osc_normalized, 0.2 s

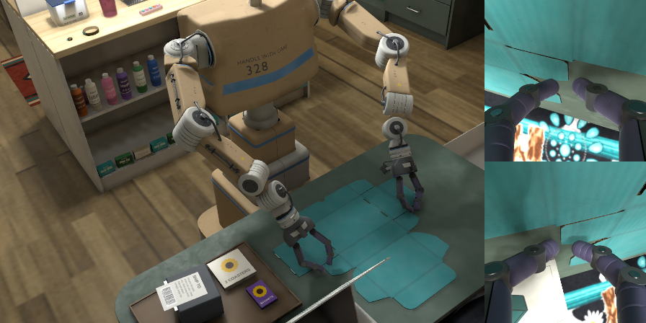R 636 -244 23, 64 23 -74, 1 95 30, 11, tips 0 -14 146, 0 14 146. L 636 97 25, 64 -25 -73, 0 95 -32, 12, tips 0 15 146, 0 -13 146. Base. Camera 1370 -875 1196, -67 38 -64, 56 83 -9

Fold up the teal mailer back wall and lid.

[-0.027, 0.027, -0.037, 0.002, 0.006, 0.014, 0.81, 0.000, 0.000, 0.000, 0.000, 0.000, 0.000, -0.029, -0.028, -0.043, -0.036, 0.016, -0.013, 0.80, 0.000, 0.000, 0.000, 0.000, 0.000, 0.000, 0.000, 0.000, 0.000]
